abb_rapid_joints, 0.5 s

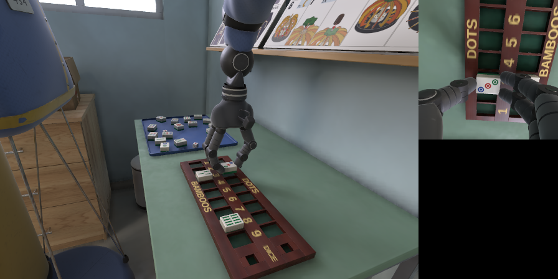R joints 102 39 -118 124 -68 -4 -12, 601 -179 851, 0 0 -100, -100 -8 0, 36, tips 0 -30 177, 15 28 178, -15 28 178. Torso joints 690. Camera 406 -655 1141, 25 88 -40, 96 -26 3
MoveAbsJ [102.1,39.2,-118.1,124.4,-67.9,-3.8,-12.4], vmax, fine, tool0;
g_MoveTo 35.8;
Set_thumb [0.0,-30.0,176.9];
Set_index [15.2,28.3,178.3];
Set_middle [-15.2,28.2,178.3];
Set_torso [689.8];

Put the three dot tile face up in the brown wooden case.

MoveAbsJ [101.2,39.1,-118.4,123.9,-67.4,-4.7,-13.3], vmax, fine, tool0;
g_MoveTo 21.0;
Set_thumb [0.0,-22.7,175.0];
Set_index [15.2,23.6,176.9];
Set_middle [-15.2,23.6,176.9];
